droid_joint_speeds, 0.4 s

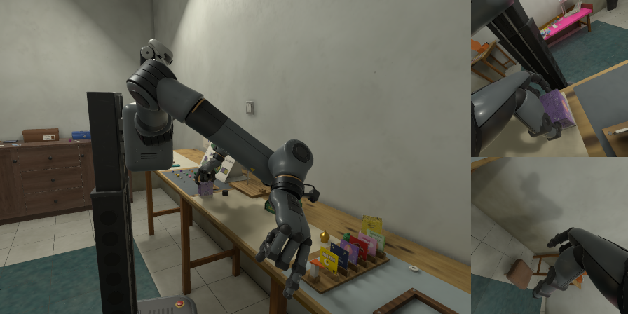R joints 12 121 -51 97 72 -76 84, 282 -756 221, -51 -7 -86, 3 -100 7, 60, tips 17 -6 124, 28 98 125, 6 44 75, -13 40 67. L joints 92 75 -126 116 -56 65 60, 296 209 77, -3 13 -99, 90 42 3, 40, tips 16 -8 121, 27 -84 118, 6 -44 69, -13 -40 61. Torso joints 666. Base. Camera 110 -1161 518, 24 95 -21, 97 -24 2

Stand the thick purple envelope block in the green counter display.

[0.00, 0.00, 0.00, 0.00, 0.00, 0.00, 0.00, 0.37, 0.000, 0.000, 0.000, 0.000, 0.000, 0.000, 0.000, 0.000, 0.000, 0.000, 0.000, 0.000, 0.02, 0.02, 0.01, 0.02, 0.00, 0.02, 0.01, 0.73, 0.000, 0.003, 0.001, 0.000, 0.000, 0.000, 0.000, 0.000, -0.007, 0.000, -0.003, -0.007, 0.000, 0.000, 0.000, 0.000]
